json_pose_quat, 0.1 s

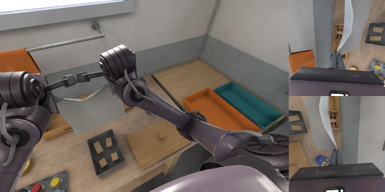R 523 -101 333, 64 0 -77, 77 0 64, 2. L 523 103 334, 64 1 -77, -77 0 -64, 2. Base. Head -27 47. Camera 127 -37 661, 61 -31 -73, -45 -89 0
{"right": {"position": [0.523, -0.101, 0.333], "rotation": [0.242, 0.663, 0.665, 0.243], "gripper": 0.002}, "left": {"position": [0.523, 0.103, 0.334], "rotation": [0.244, -0.666, 0.663, -0.240], "gripper": 0.002}, "base": [0.000, 0.000, 0.000], "head": [-0.472, 0.814]}

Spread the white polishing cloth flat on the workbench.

{"right": {"position": [0.523, -0.101, 0.357], "rotation": [0.241, 0.663, 0.666, 0.242], "gripper": 0.000}, "left": {"position": [0.523, 0.103, 0.358], "rotation": [0.244, -0.666, 0.663, -0.239], "gripper": 0.000}}
